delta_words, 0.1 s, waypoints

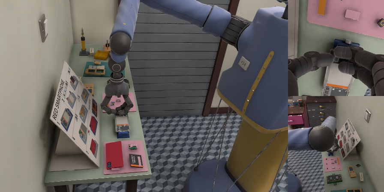R -81 763 962, 1 100 -1, 96 -1 29, 4, tips 0 -16 159, 15 6 159, -15 15 161. Camera 800, 4 56 83, 100 -7 0

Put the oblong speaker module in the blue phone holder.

R down 1 near 1 tipaway 0 close 4t500502499i500500500m500497498
